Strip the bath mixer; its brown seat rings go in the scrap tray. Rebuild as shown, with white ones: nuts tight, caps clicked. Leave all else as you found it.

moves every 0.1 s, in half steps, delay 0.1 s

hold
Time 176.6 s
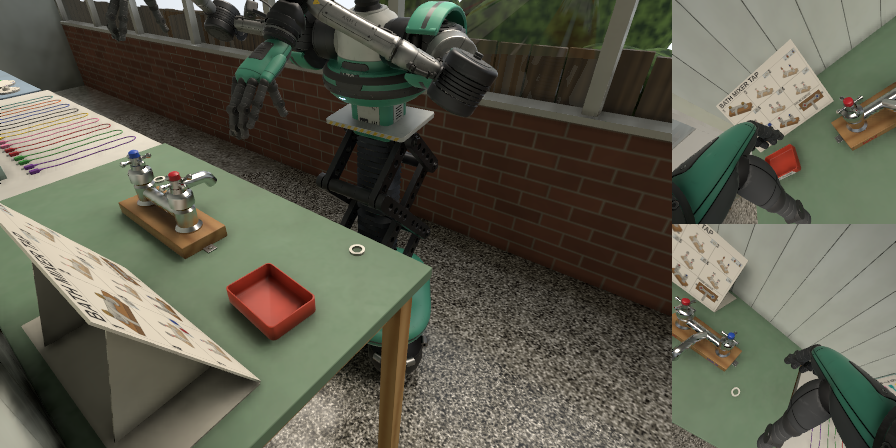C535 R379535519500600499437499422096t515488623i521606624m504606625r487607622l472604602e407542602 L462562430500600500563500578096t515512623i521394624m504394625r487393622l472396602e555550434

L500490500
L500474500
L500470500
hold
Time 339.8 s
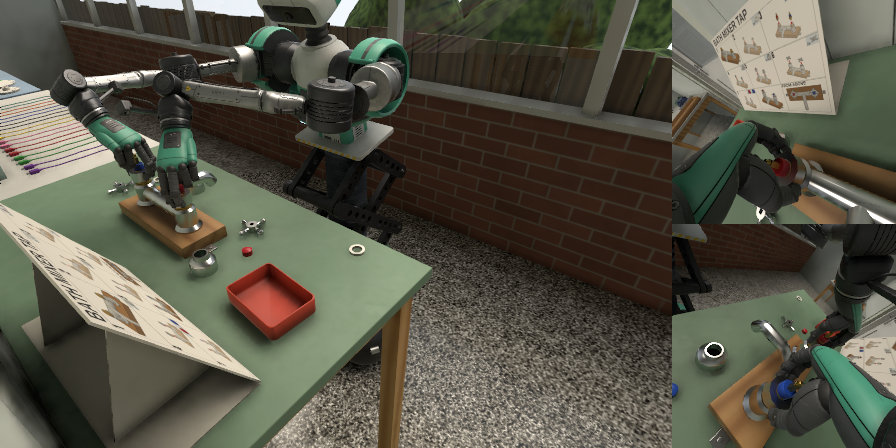C535 R379603461501600500593499462039t514518624i524572625m506572626r490543556l478541551e386566543 L413603433500600500487500599039t516482624i524429625m507428625r490458556l478458551e495563450

R499498502501550502500t500499500i500502500m500502499r500499500 L501498502500548500500t500501500i500499500m500499500
R499500502501580502500t501499500i500502500m500502499 L501498502500578500500t500502500i500498500m500498500
R501500502501602502500t501498500i500502500m500502500e447502606 L501498502500602500500t499502500i500498500m500497500e585506470
R501500502499612502500t500497500i500504500m500503500 L501500502500610500500t499504500i500496500m500496500
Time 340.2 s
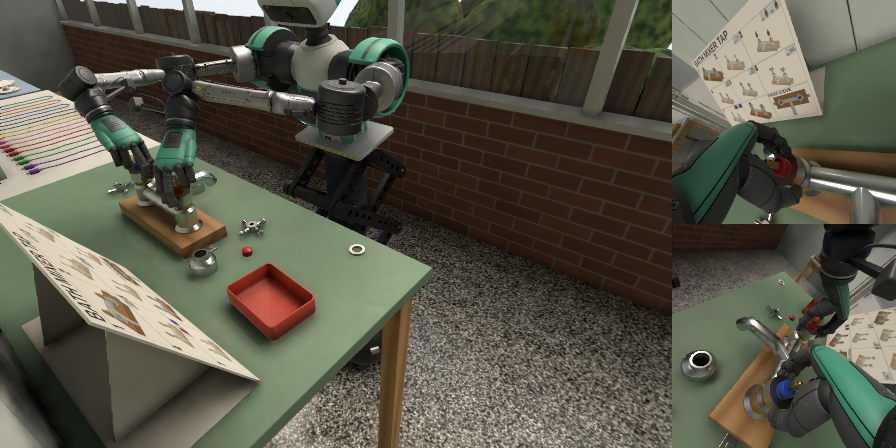C535 R379603462500600501571501429043t514517624i524575626m507575625r490542556l478541551e377568558 L413603433501600500526500597044t516485625i524426625m506426626r490458556l478458551e506564445

R502498501498610501500m500503500 L501500502500610500500t500502500i500496500m500496500r500500501l500500501
R502500501498606501500i500502500 L501502502502606499500t499500500r500500503l500501504
R500500500498604501500i500501500r500500501l500499501e495464528 L500500500502604501500t500499500r500501504l500501503e542516493
R500498500499604502500t501500500r500499502l501498503 L500502500502604501500t500499500r500502507l501502505
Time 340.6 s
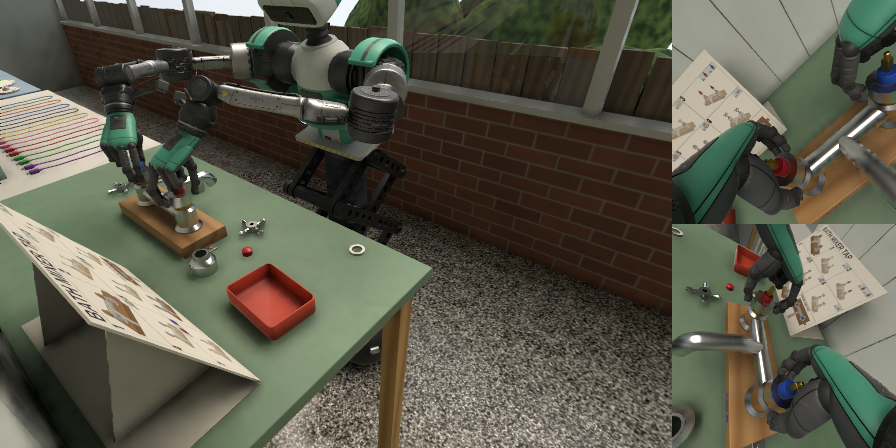C535 R379603462500600502502501400049t514514624i524578626m507578625r490542556l478541551e373563569 L413603434502600499585499552050t515487625i524422625m506421626r490458558l478459553e518567443

R500496500499604502500r500499506l500498505 L500498500502604501500t500499500r500500504l500500503
R499498498499606502500t501501500r500499504 L500502500502606499500r500500504l500500503
R499500498501610502500l500500502e525472439 L500500500502608501500r500500502l500500502
R499498498501614502500r500500502l500501503 L500502500502614501500r500500502
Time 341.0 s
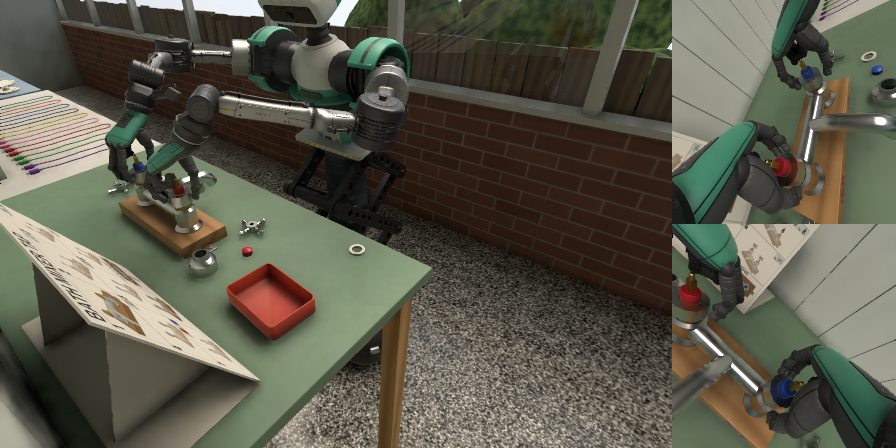C535 R379602462501600500435501424049t514514624i524579626m507578625r490541561l478539556e376557563 L413603434501600499598498481049t515486625i524422625m506421626r490459564l478460557e514572443

R500498500501612504500 L500500500502612501500r500500502
R500498500503602503500i499500500r500500502e547492416 L499498502502602499500r500501501l501500501
R501500502502574501500r500500502l501500501 L499498504502574499500r500501501
R502498501502538501500 L501500504499538498500l501501501
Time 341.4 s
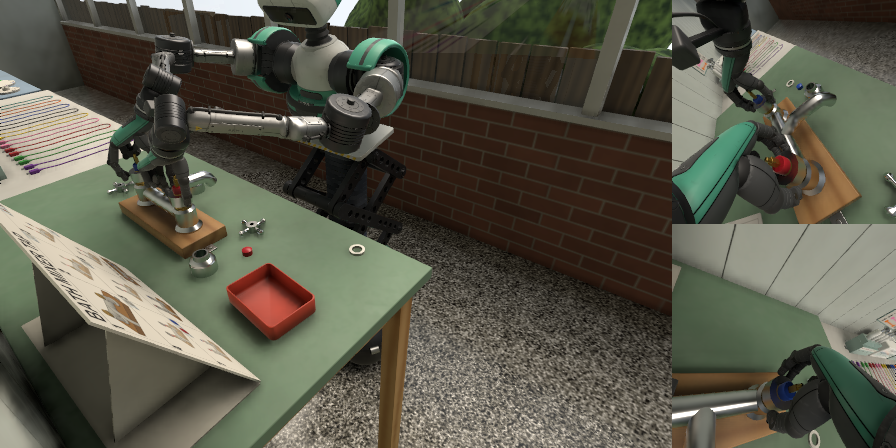C535 R379602461500600500401500488049t515515624i524579626m507578625r490541563l478540558e384555547 L412603433500600500560500420049t515486625i524422625m506421626r490460566l479460559e494570450

Rr500500502
Rl500499501
hold
Rt500506500i500494500m500494500 Lt500494500i500505500m500506500
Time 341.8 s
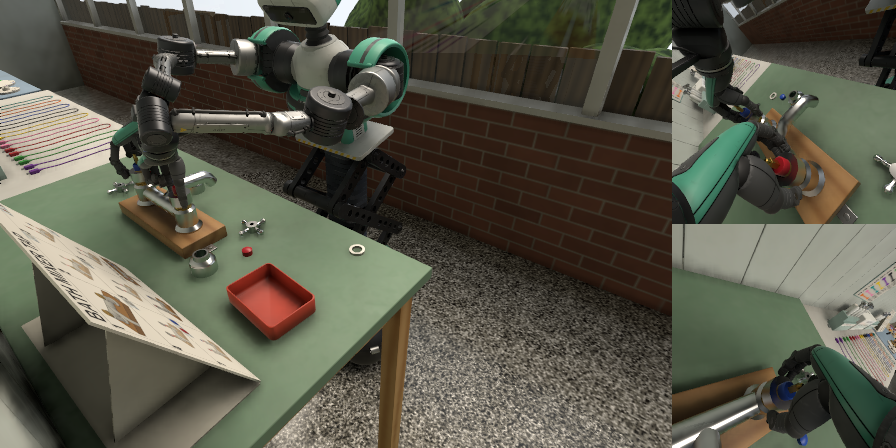C535 R379602462500600500400500498049t515515624i523579626m507578625r490540565l479539559e385555546 L413603434501600500552499415049t515486625i524422625m506421626r490460566l479461560e492569451

R500500500500498500500t500511500i500489500m500489500 L498498501500498500500t500489500i500511500m500512500
R500498500500494500500t500512500i500488500m500488500 L501498502500494500500t500488500i500512500m500513500
R499498502500490500500t501501500i500496500m500497500 L501498502501490502500t500501499m500510499
R501500502499472498500t501508498i500498499m499498498l500500499 L500500500500472500500t500492498i499501499m500502498r500500499l500500499
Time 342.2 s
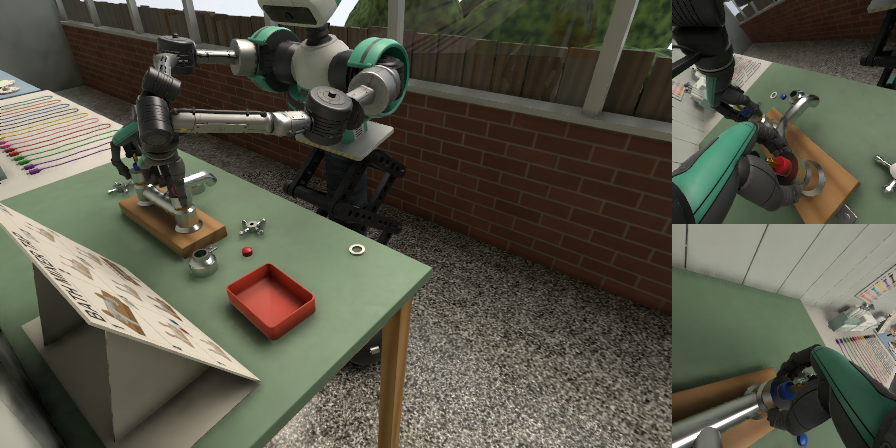C535 R379602462500600501400500495040t515517625i524572626m507572626r490541566l479539559e385555547 L412603434501600500554499416040t515484625i525429626m507429627r490460566l479461560e494569450

R500500500499446498500t501515497i499495498m499495497r500500497l501500497e473496545 L501500498500446500500t502483497i498502499m499504497r500500497l500500498e568512469
R502500499499418498500t500520496i499493498m499493497 L503498497498418501500t502476496i498504499m499505497l501500497
R502498501499398498500i499492498l501501497 L502498499498396501500t502480496i499507498m499508497r500500497
R502498501499388498500t500519496i499491498m500492498r499500497l501501497e462520581 L501498502501388502500i499510498m500511497r500500497l501500497
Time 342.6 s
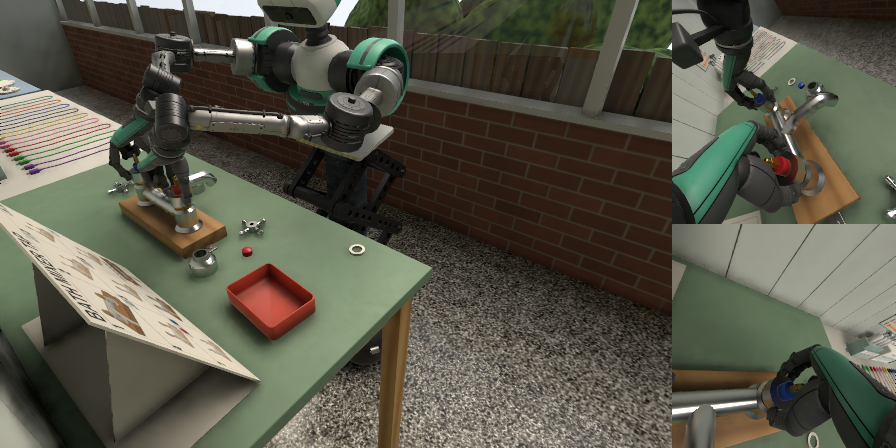C535 R379602462500600501411501454039t515519624i523573625m506572625r491540563l479539557e378556558 L413603433501600499584499446039t515481625i524427626m506427626r490460564l479461557e510572444

R501500502498388499500i499490498 L499498502501388502500r500500497
R502498501498392499500r500500497l500500498 L501496502499392502500t502481496m500510497r500500497l500500498
R502498501499396496500r500501497l500500498e488526532 L501496502499396502500r500500497l500500498e516470498
R502498499499396496500 L500496500499398502500
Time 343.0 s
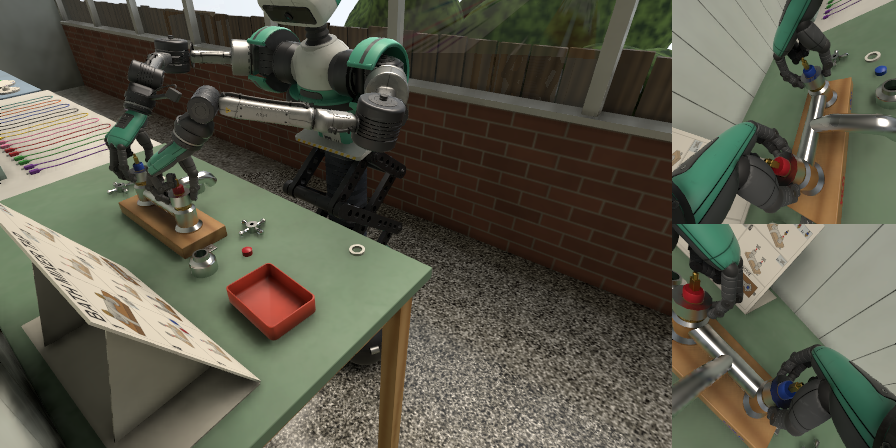C535 R379602462499600501469501405038t515519624i523573625m506573625r490540560l479540554e373561569 L413603433501600500598499521039t514482624i524428625m506428626r491460560l479461554e520568443

R502498501499396496500 L502496499500396500500t504481496r500499498l500499498
R501498502499396498500t500518496r500501498l500501499 L502496499500396500500
R501498502499392498500 L502496499499392498500e430478515
R501498502498388499500e530512413 L502496501498386499500r499499499l500499499
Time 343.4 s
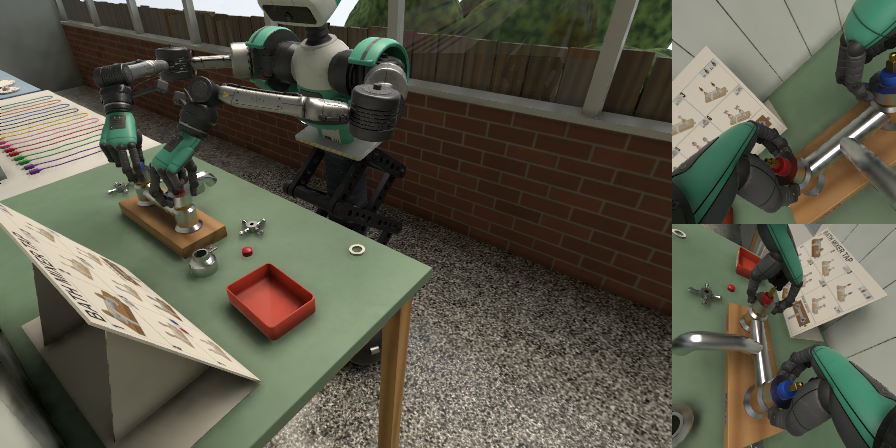C535 R379602462500600501540501408038t515519624i523573625m506573625r490542557l479540552e375567563 L413603433500600501560500580039t515481624i524428626m506428626r491460558l479460552e512564444

R501496502498392499500r499501499l500501499 L502496501498392499500
R500496500498406501500 L502496501498406499500
R502496501500436500500 L502496501499436498500r500499499l500499499
L502496501499470498500
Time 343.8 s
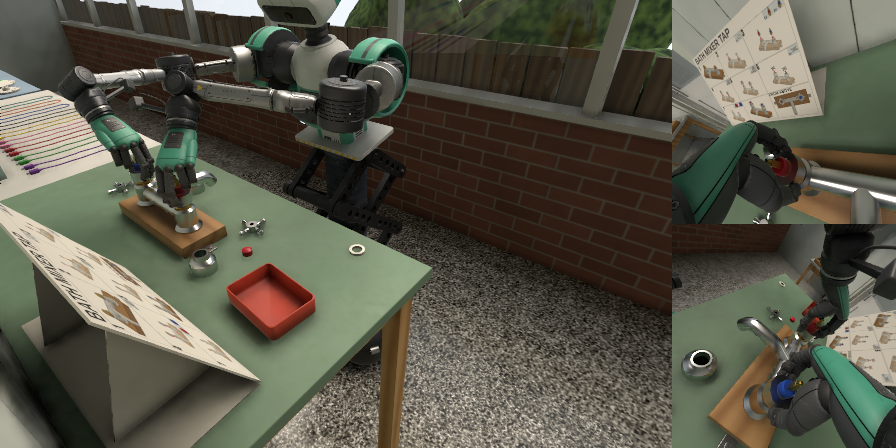C535 R379602462501600500590499456038t515519624i523573625m506573625r490543556l478542551e385567545 L413603433499600500494500600039t515481624i524428626m506428625r490459557l478459551e497562449

L502496501499492498500
R501496502501500502500 Lr500498499
hold
Rt500516497i499491498m501492498 Lt501483497i499508498m500509497
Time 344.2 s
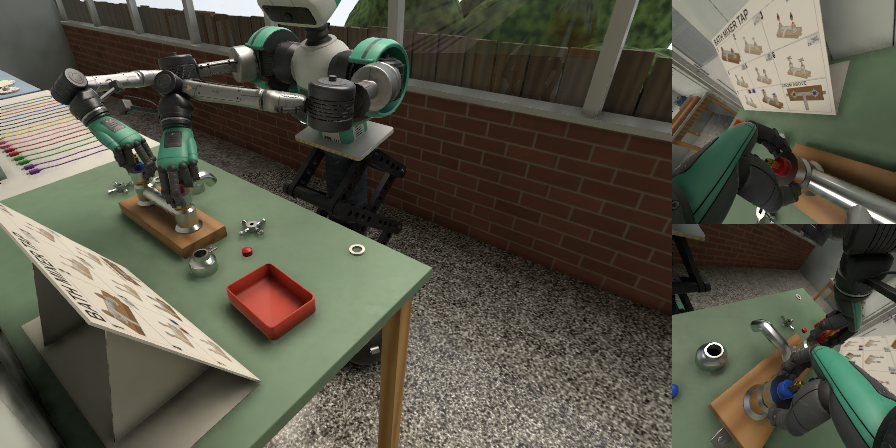C535 R379602462501600500592500461038t514519624i523573625m506572625r489543556l478542551e386566543 L413603433500600500487500599039t516482624i524428626m506428625r490457556l478458551e495562450

Rt500507499i500496499m500496499 Lt500492499i499504499m500504499r500501500
R501496502500504500500t500499500i500501500m499500500 L500496500500504500500t500501500i500499500m500499500
R501498502500528500500t500499500i500501500m499501500 L500496500500528500500i500499500e524492489
R501498502501562502500t500499500i500502500m500502500e453508576 L501498502500562500500t500501500i500498500m500498500
R501500502501590502500t500499500i500502500m500502500 L501500502500590500500t500501500i500498500m500498500
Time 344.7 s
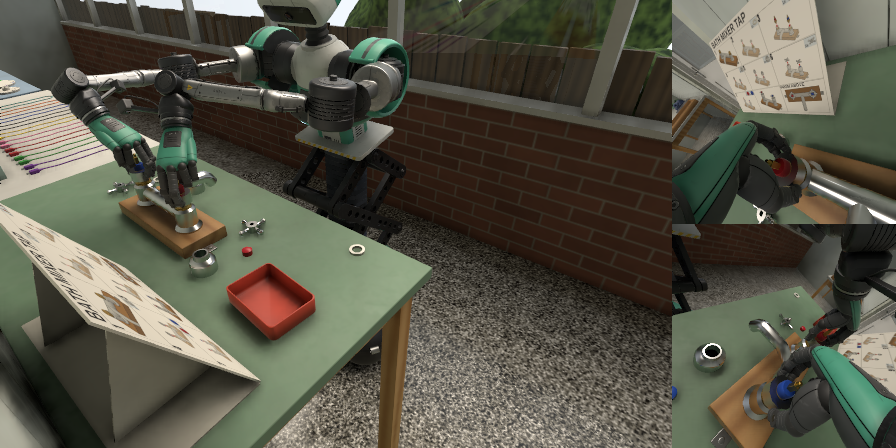C535 R379602462500600500587500450042t514517624i524574625m505574626r489543556l478542551e381567550 L413602433500600500500500600043t516484625i524427625m506427626r490458556l478458551e500561448

R501500502500608500500t500497500i500504500m500503500e452494605 L501500502500608500500t500503500i500496500m500496500
R501502502500612500500m500503500 L501500502500612500500t499502500i500495500m500495500r500501502l501502502
R502500501498610501500t501498500m501503500r500499504l500500502 L501500502500608500500t499501500r500502506l501502505
R502500499498604501500l500499503 L499498502502604501500t499499500i500498500l500501504e553518489
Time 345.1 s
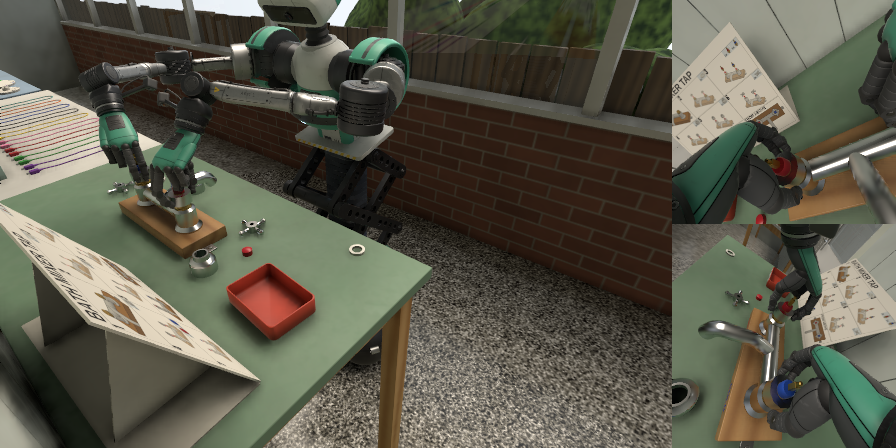C535 R379602462500600502531501405048t514515624i524578625m505578626r489543556l478542551e374564567 L413603433501600499567500574049t516486625i524422626m506422626r490459557l479460552e516565443

R500500500498602501500t501500500l501497504 L501500502502604501500l500501503
R500500500501604502500r501497504l501498505e507460494 L500498500502604501500r500500502l500500503
R500498500501606502500r501498504l500500503 L500500500501606502500r500500502l500500503
R499498498501608502500l500500503 L498500501502608501500r500500502l500500503
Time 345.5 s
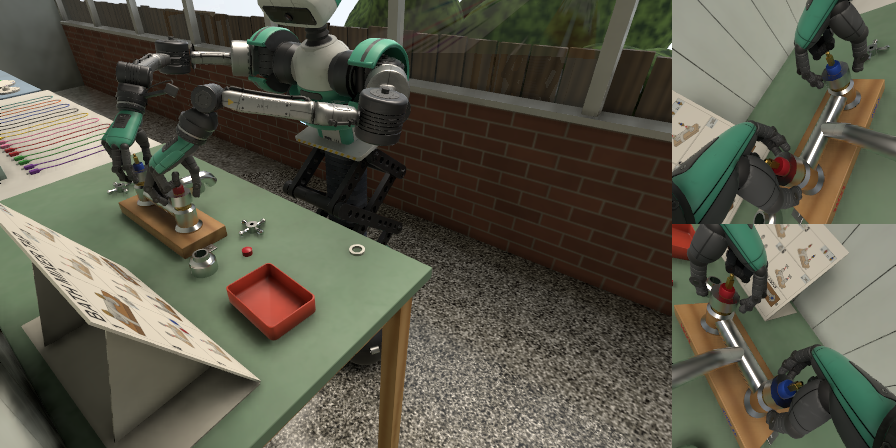C535 R379602462501600501460501408049t515514624i524579625m506579626r490540562l479539556e374557567 L413602434501600499599499511050t515485625i524421626m506421626r490460562l478461557e519569443

R500500500501612502500r500500502e530474429 L500502500502612499500r500500502
R498500501501614504500r500501502l501499502 L501500502502614499500r500500502
R498498501501608504500 L501498502502608501500r500500502l501500501
R500500500502594501500e546492421 L499500504502594501500
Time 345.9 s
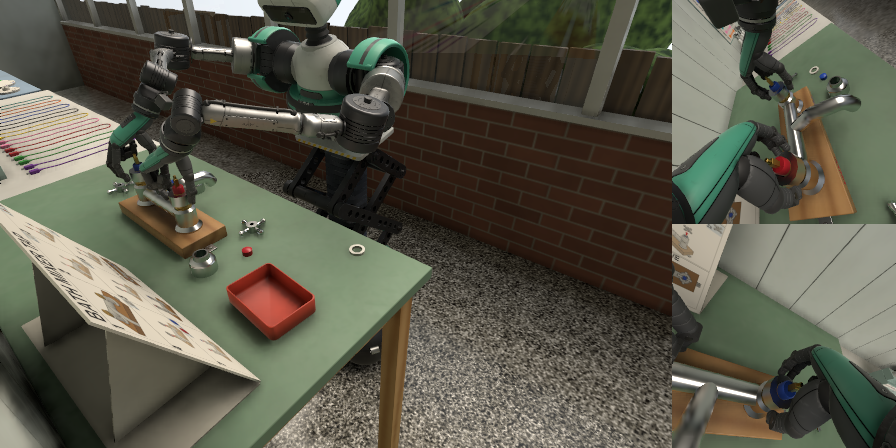C535 R379602462501600499407500463049t515514624i524579625m506579626r491540565l479539559e381554553 L413602434501600499578499438050t515485625i524421626m506421626r490460565l478461559e502571447

R502498501502560501500 L499498504500560500500
R502498501
L502498501499504498500
hold
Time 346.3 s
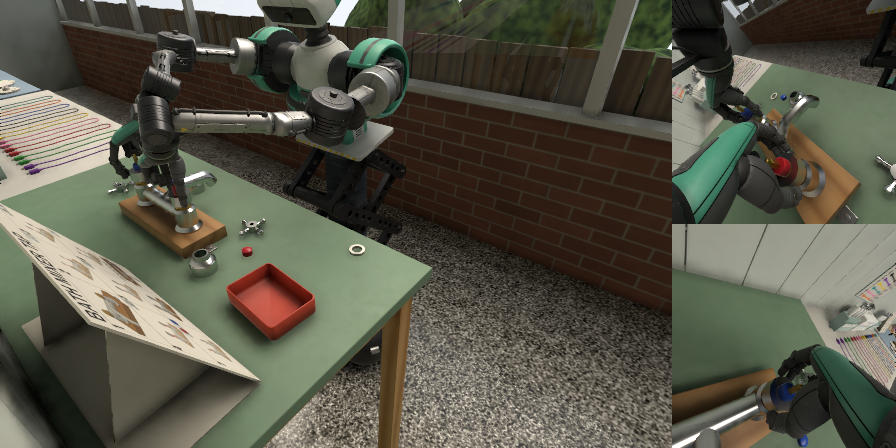C535 R379602462500600500400500497049t515514624i524579625m506579626r491540566l479539559e386553546 L413602434500600500552500415050t515486625i524421626m506421626r490460566l479461560e493569451

hold
hold
hold
Rt500505500i500495500m500494500 Lt500495500i500505500m500506500
R500498500500498500500t500511500i500489500m500489500 L500498500498498501500t500489500i500511500m500511500
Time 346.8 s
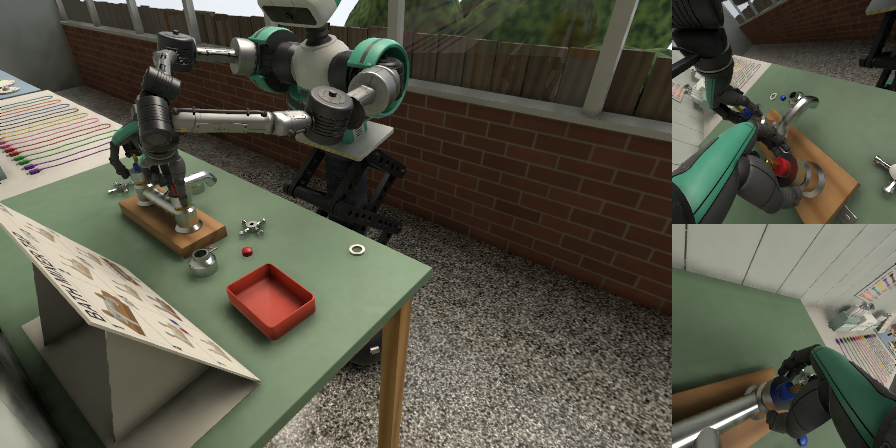C535 R379602462500600500400500497049t515515624i524579625m506579626r491540566l479539559e386553546 L413602434500600500552500415050t515486625i524421626m506421626r490460566l479461560e493569451

R500498500500494500500t500512500i500488500m500487500 L499500498498492501500t500500499i500512500m500513500
R501498502500484500500t500499500i500490500m500493500 L500500500500482500500t500501500i500513500m500513500
R501500502499460498500t501507499i499498499m500497498 L500500500500458500500t501493499i499501499m500502498e553508475
R500502500499432498500t500515497i499496498m500495497r499500497l500500498 L501500496500432500500t501483498i498501498m500502497r500500498l500500498
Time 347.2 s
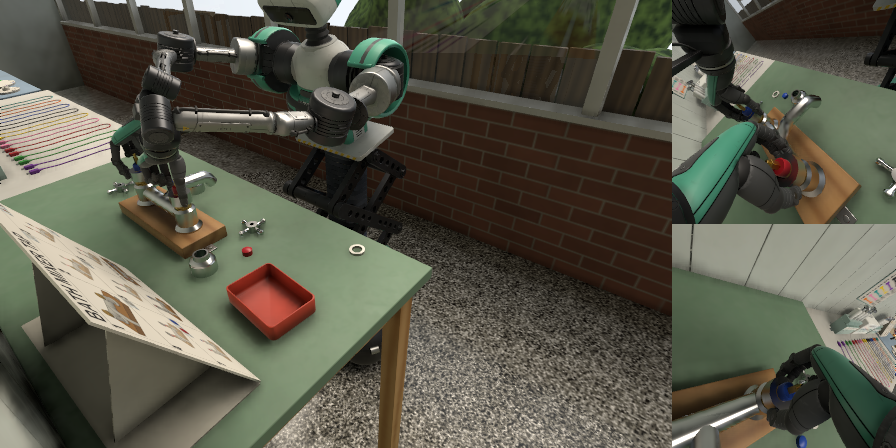C535 R379602462500600500401500489040t516516625i525571627m506571627r491540566l479539559e384553549 L412602434500600500559499419040t514487625i525432626m507431627r490460566l479461560e498570448

R504500499499406498500t500522495i499494497m500494496l501500497 L503500495498406501500t502475496i498503498m499504497r500500497
R502500499499392498500t500515497i499495499m500496498r500500497e460516580 L501498498499392502500t502479496i499507498m499508497l500500497
R502500501499388498500t501512498m500494498r500500497l501501497 L500498500499388504500i499510498m499510497r500500497
R502498501498390499500t502514498i499492499m500492498 L500498500501390504500t501482496r500500497l501500498e559474490
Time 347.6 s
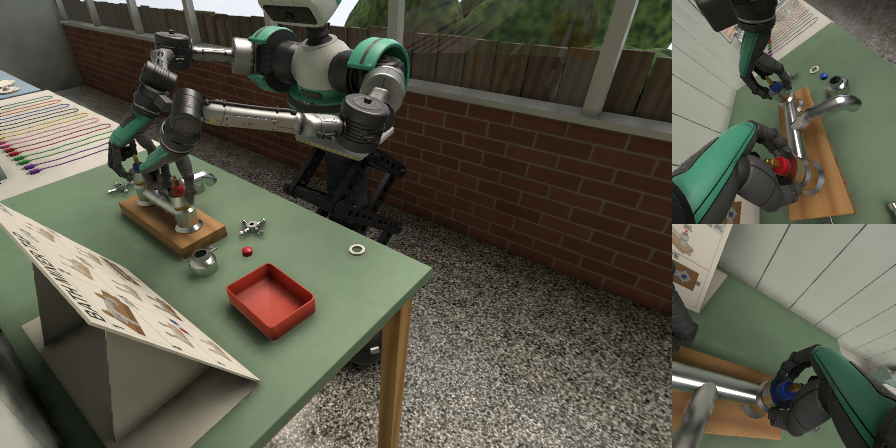C535 R379602462500600501429501430039t515519624i524573625m506572625r490540562l479539557e376556564 L413602434501600499596499473039t515481624i524428625m506428626r490460563l479461557e516570443

R502500499499394498500t501516497i499490498m500491498r500500497l500500498 L500498500501394502500r500500497l501499498
R502500499499396498500t501516497r500501497l500500498 L500498500501396502500r500500497l501499498
R502498501499396496500l500500498 L501498498501396502500l500500498
R502498501499396496500r500501498l500501498e502530479 L501498498501396502500r500499497l500500498e461474509
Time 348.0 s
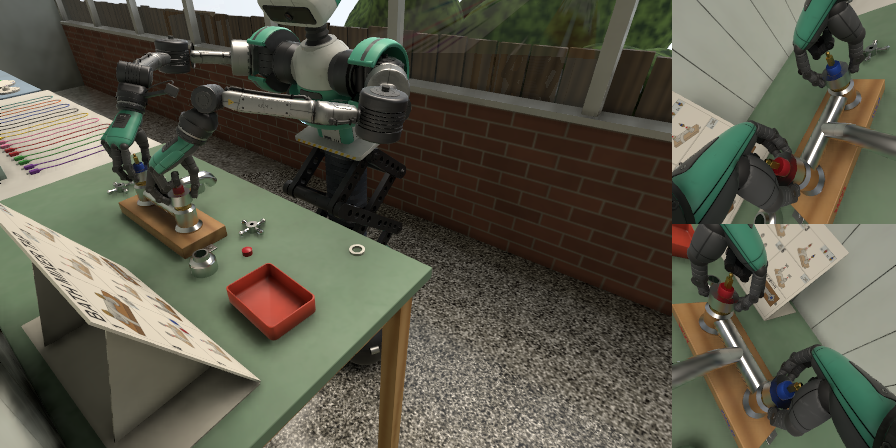C535 R379602462500600501495501400038t515519624i524573625m506572625r490541559l479540554e373563569 L413603434500600499589500545039t514482624i524429625m506428626r491460560l479460554e519565443

R502498501499396498500 L501498498500394500500
R502498501500390500500r500501498l500501499 L503498497500390500500
R501498502499388498500 L503498497500388500500t503481496r499499499l500499498
R501498502499398498500 L504498499500398500500e417486531
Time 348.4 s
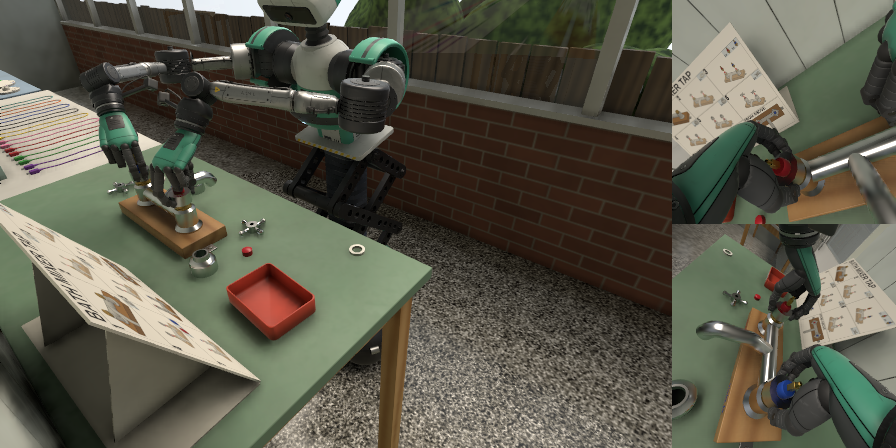C535 R379602461500600500564500423038t515519624i524573625m506572626r490542557l478541552e378567556 L413602433500600500534500594039t515482624i524429625m506428626r491459557l479460553e505561446

R502496501499420498500m500491497r499501499l500501499 L504498499498420499500
R502496501500454500500 L502498499498454499500t501481496i499508498r500499499l500499499
Rt501512498i500493499m500493498 L502498501
Rt501514498i499492499r500501500
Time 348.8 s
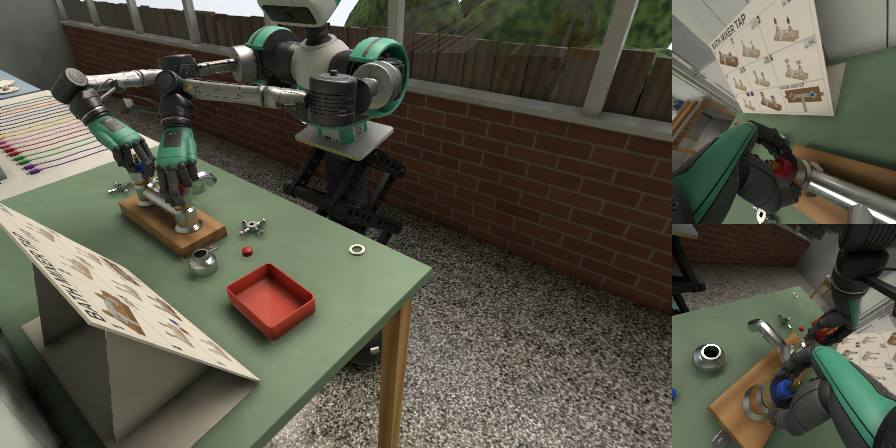C535 R379602461501600500592499461038t515519624i524573625m506572625r490542556l478542551e386566543 L413602433500600499487501599039t515483624i524430625m506429625r490458556l478458551e495560450

Rt501516497i499491498m500492498
Rt501511498i499494499m500495498 Lt501487498i499505499m500505498
R501498502501502502500t500503500i500499500m500499500r500499500 L502498499502504499500t500497500i500501500m500501500
R501498502501514502500t500499500i500501500m500501500 L502498499502516499500t500501500i500499500m500499500
R501498502501546502500t500499500i500502500m500502500e459504561 L502498499500546500500t500501500i500499500m500499500
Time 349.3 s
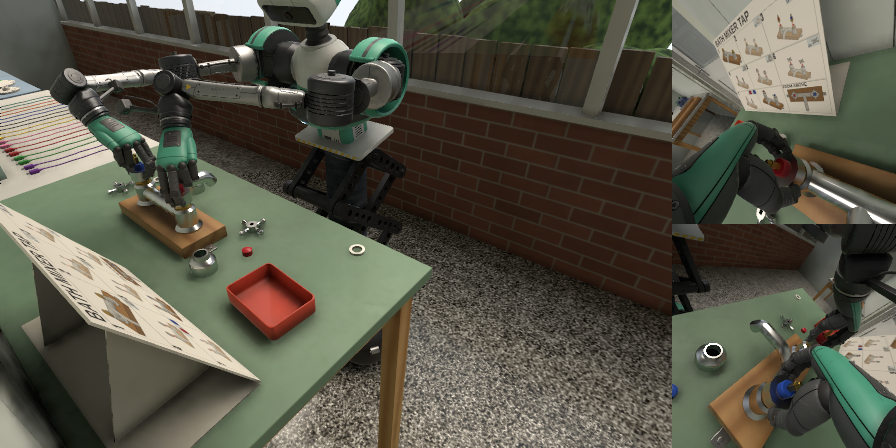C535 R379602461501600501592500460040t514518625i524573626m506573626r490542556l478542551e385566544 L413602433500600500489500599041t515484624i524429625m506428626r490458556l478458551e496560450

R501498502501578502500t501498500i500502500m500502500 L501500502500576500500t500501500i500498500m500498500
R501500502501602502500t501498500i500503500m500502500 L499500504500600500500t499502500i500497500m500497500e583510469
R501500502498612501500t500497500i500504500m500503500 L499500504502612499500t499504500i500496500m500496500
R502500501498610501500t500498500m500504500r500500501l500499501 L501500502502612499500t500502500i500495500m500495500r500501502l500501501e580514480
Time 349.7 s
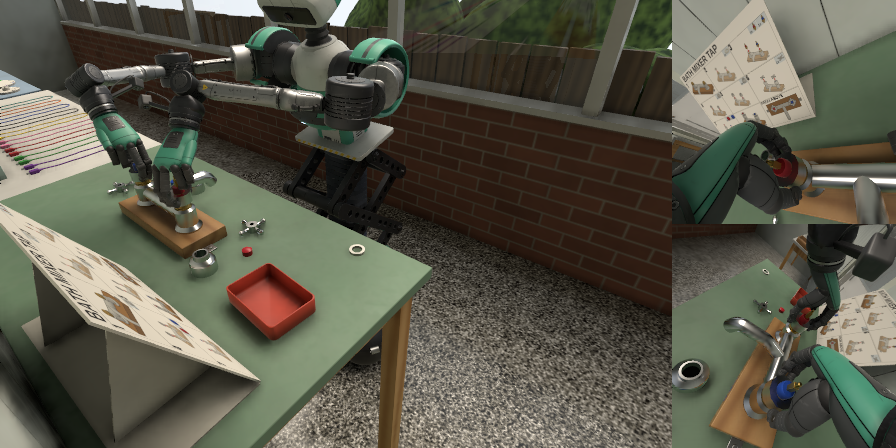C535 R379602462499600502556502417045t515516625i524576626m506576626r490542556l478542551e375566563 L413602433501600499542500591046t515486624i524426625m506426626r490458556l478458551e511562444

R502500501498606501500r500498503 L501498502502608501500t500499500r500501504l500501503
R500498500498604501500r500499506l501498505e496458530 L499498502501606502500i499498500r500503505l501502506
R500500500499604502500r500499504l501499504 L499500502501604502500r500501506l500501504
R499498498499604502500r500500503l501498504 L498500501502606501500t500499500
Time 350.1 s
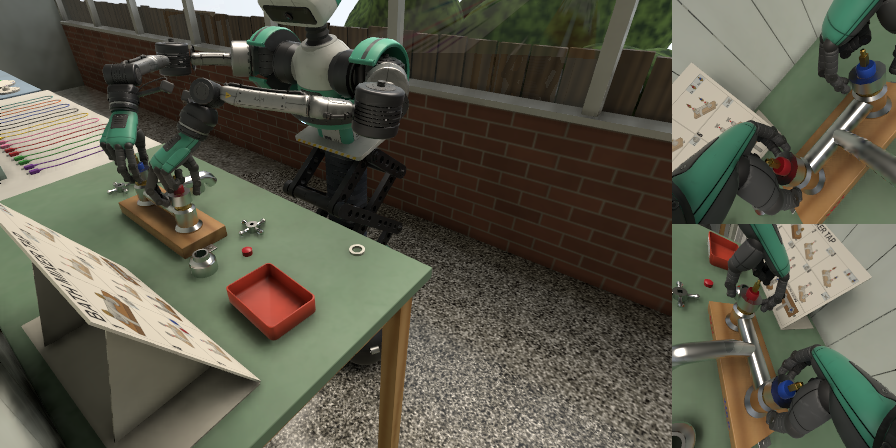C535 R379602462501600501485501401050t515514625i524579626m506579626r490540560l478540554e374558570 L413602434502600499593499538050t515486624i524422625m506421626r490460560l478460555e520566443

R499498498499606502500t500501500r500500502l500499504 L500498500502608501500r500499503l500500502
R500498500501608502500r500500502l500500504e526468443 L500498500502610501500r500500502
R500498500501614502500r500500502 L500498500502614501500t500499500r500500502
R500498500501612502500r500500502 L498498501502612501500r500500502l500500502
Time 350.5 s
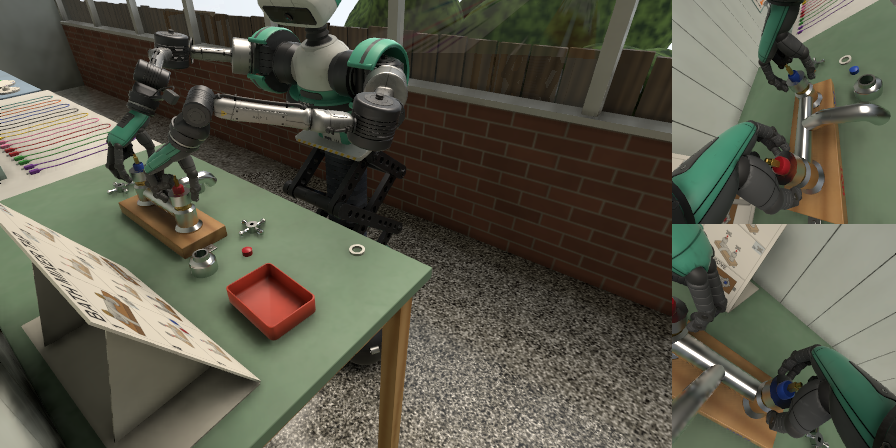C535 R379602462501600500422501437049t515515625i524579626m506579626r490540563l478539559e378553559 L413602433501600499593498464050t515486624i523422625m506421626r490460565l478460557e510570444

R500500500502604501500r500500502e549490414 L499500502502602501500
R500500500502578501500r500500502 L499500502502578501500
R502496501502542501500 L499498502500542500500l501501501
Rt501500500
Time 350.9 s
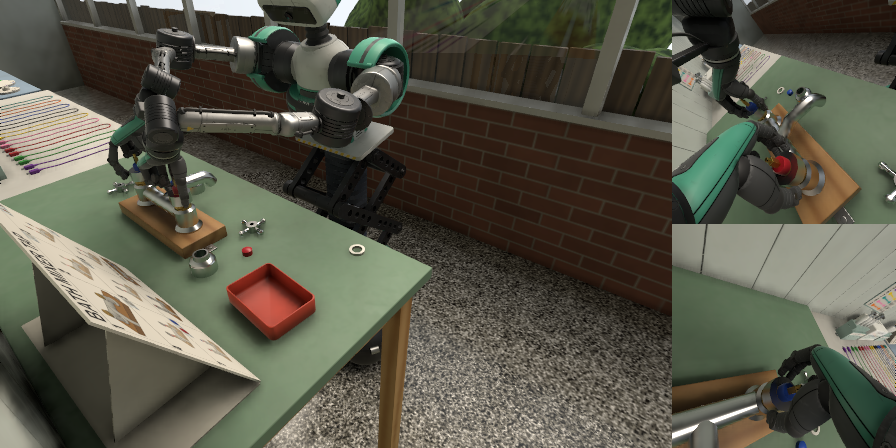C535 R379602461500600499400500496050t514515625i524579626m506579626r490540566l478539560e386551546 L412602433500600500553500415049t515485625i523422625m506421626r490460566l478460559e493568451

R502498501
hold
Rt500505500i500495500m500494500 Lt500495500i500505500m500506500
R500500500501498502500t500511500i500489500m500488500 L500498500500498500500t500489500i500511500m500511500
